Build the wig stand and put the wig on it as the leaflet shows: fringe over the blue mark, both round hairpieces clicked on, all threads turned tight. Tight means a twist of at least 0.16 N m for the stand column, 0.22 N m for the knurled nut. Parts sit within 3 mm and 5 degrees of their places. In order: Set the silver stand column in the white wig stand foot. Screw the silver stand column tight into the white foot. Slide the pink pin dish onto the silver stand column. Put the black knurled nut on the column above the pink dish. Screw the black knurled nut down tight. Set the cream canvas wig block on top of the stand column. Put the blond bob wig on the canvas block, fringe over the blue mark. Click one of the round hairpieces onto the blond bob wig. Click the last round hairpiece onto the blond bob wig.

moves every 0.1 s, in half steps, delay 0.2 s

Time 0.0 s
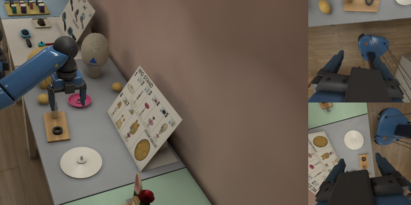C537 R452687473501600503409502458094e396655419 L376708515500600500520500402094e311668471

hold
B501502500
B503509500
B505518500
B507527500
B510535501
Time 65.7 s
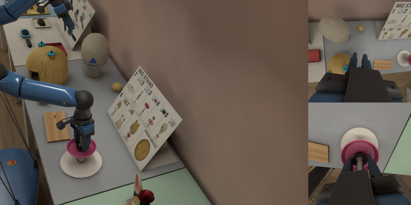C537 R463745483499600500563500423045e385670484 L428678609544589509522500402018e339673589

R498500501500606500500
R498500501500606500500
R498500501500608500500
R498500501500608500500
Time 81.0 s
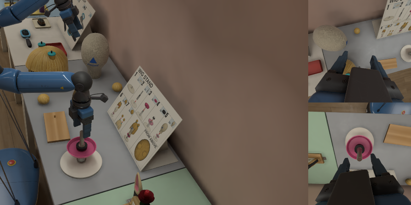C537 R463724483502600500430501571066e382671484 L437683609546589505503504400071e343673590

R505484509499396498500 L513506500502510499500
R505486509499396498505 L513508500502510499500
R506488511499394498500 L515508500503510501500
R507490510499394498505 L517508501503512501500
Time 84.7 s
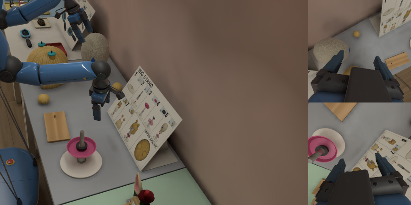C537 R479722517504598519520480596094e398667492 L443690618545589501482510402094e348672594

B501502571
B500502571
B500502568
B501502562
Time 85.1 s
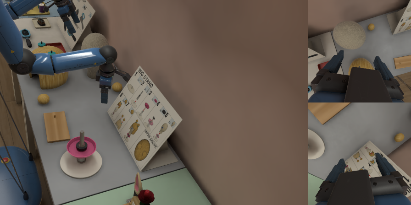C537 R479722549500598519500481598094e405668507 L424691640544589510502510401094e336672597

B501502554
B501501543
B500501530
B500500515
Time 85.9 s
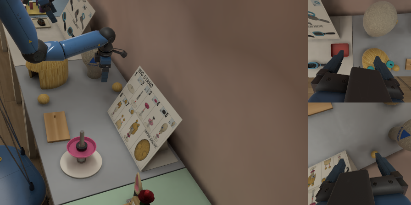C537 R471722585496598519476481595094e409668527 L395690660540589520527510404094e320672597

hold
hold
hold
hold
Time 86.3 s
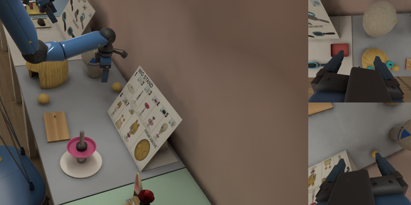C537 R471722584495598519476480595094e409668526 L395690659540589520526510404094e320672597

hold
R500504500 L500504500
R500516500e500518500 L500518500e500518500
R500532500e500536500 L500534500e500536500
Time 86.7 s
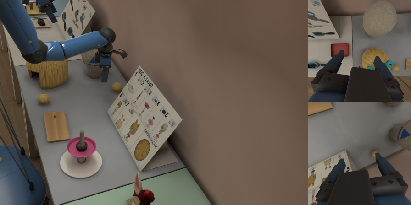C537 R471722585495598519476481595094e409668526 L395690660540589520526510404094e320672597

R500546500e500544500 L500544500e500544500
R500552500e500542500 L500550500e497542497
R500548500e500540500 L500550500e497542497
R500540500e500540500 L500542500e500540500
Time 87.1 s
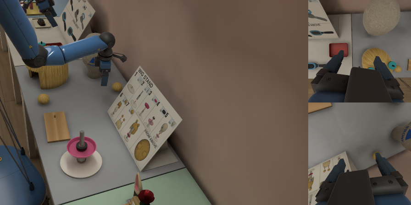C537 R471729585495598519476481595094e409674526 L395697660540589520526510404094e320678596

R500538500e500540500 L500538500e500540500
R500538500e500540500 L500536500e501540502
R500532500e500540500 L500530500e503540503
R500518500e500532500 L500518500e504532505
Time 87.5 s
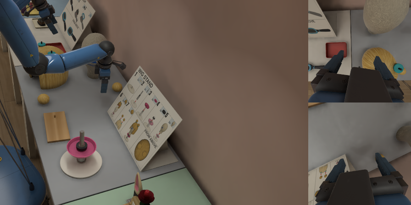C537 R471738585495598519476481595094e409683526 L395707660540589520526510404094e320687596

hold
hold
hold
hold
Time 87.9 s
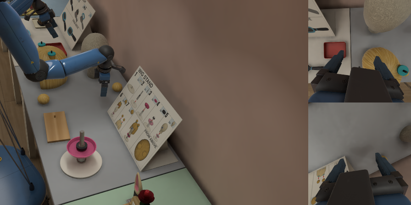C537 R471743585496598519476481595094e409689526 L395712660540589520526510404094e320694597

hold
R500496521504512499500 L516510510505512503500
R503492547508524499500 L536522520509526503500
R504486578515538501500 L558538536514542504500
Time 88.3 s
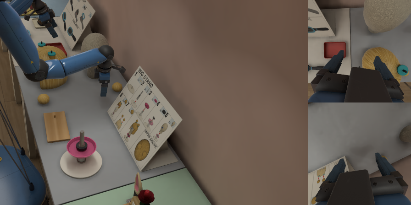C537 R471743585496598519476480595094e409689526 L395712660540589520526510404094e320693597

R504482604521552506500 L576550547519556507500
R503478619524558515500 L590556551518564505500
R502476623525558526500 L592556552516568499500
R501476620522554537500 L585550548515564493500
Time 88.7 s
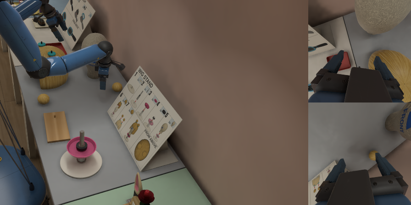C537 R472741601501595530504470595094e411687531 L407720667542589517496520402094e328691604

R497476608520546542500 L574542539512554492500
R497480583515534535500 L553530527508540493500
R498486553510522524500 L531516517506524494500
R497492524506512513500 L513506508503512495500
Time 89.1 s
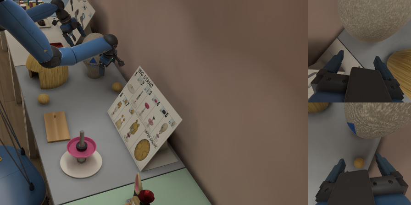C537 R472736627493589546549463579094e419680543 L426732676550587504453531417094e341685617

hold
hold
hold
R488510514 L515510487
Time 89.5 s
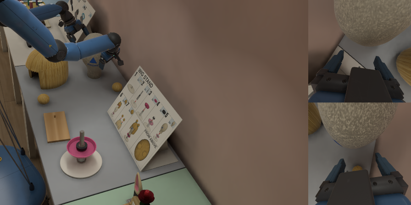C537 R472734634488585551561466571094e422676547 L430734679553585500444534424094e344682622

R474520531 L529522474501500502500
R473522534 L529522474
R479518526500502500500 L522518478502502499500
R488510514 L513510487
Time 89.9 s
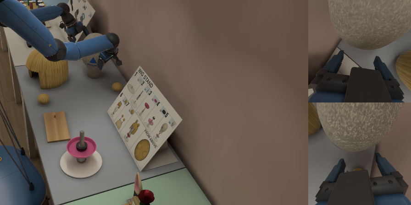C537 R469736637488585551561466571094e422676549 L433736676552585500444534424094e345681621

L504502494500500500500
hold
R499498498
hold
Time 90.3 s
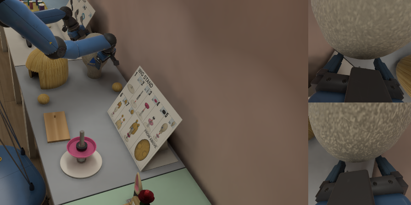C537 R466739641489585551562466571094e421675551 L437739673552585500444535425094e347681620

R498500501
R495500504 L503500495
R492498507 L506500492
R490498509 L509500489
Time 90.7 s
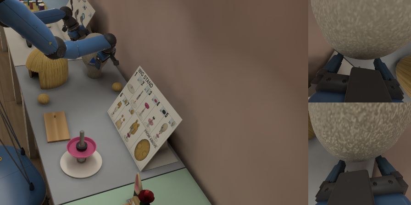C537 R466739641489585551562466571094e421675551 L437739673552585500444534425094e347681620

R490500509 L509498489
R487500511 L513498487
R485500513 L515498487
hold
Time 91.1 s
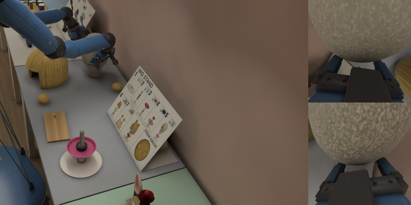C537 R465739642490586551562466571094e421675552 L437739672551586501444534425094e347681619

hold
R485484511 L514484485
R485468511 L514468485
R483448507503502503500 L516448484498506494500
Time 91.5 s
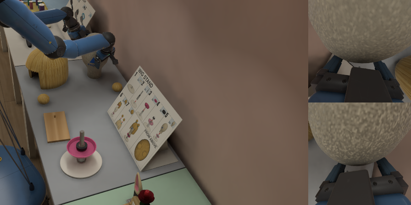C537 R465739642490586550562466571094e420675552 L437739672550586501444534425094e348681619

R485436500504506505500 L521434481496510495500
R493430483504508505500 L533428466496514495500
R501432464504512505500 L542430449496516495500
R508438453503512503500 L549434438496518495500
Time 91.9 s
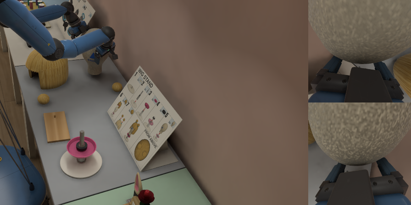C537 R465729641492586550564466569094e419677550 L438730672550587500442534426094e348681619

R511444450505512503500 L552440433496518495500
R509454455506510504500 L548448434496516495500
R505458465503508503500 L542456440496512495500
R501466477503506503500 L535464451496510495500
